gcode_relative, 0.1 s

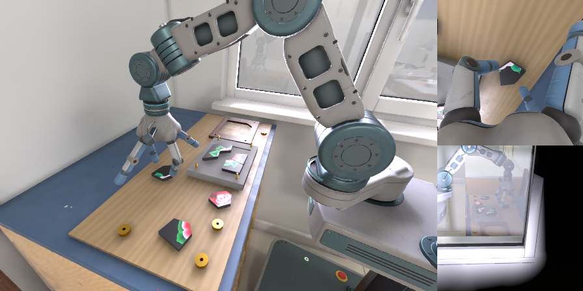R 569 213 49, 0 0 -100, 98 -22 0, 66, tips 0 -42 157, 124 0 138, 0 42 157, -124 0 138. Base. Camera 216 545 393, 40 -76 -51, -87 -49 4

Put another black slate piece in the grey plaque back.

G91 G1 X0.1 Y0.2 Z-2.6 A0.0 B0.0 C0.0 S65.7
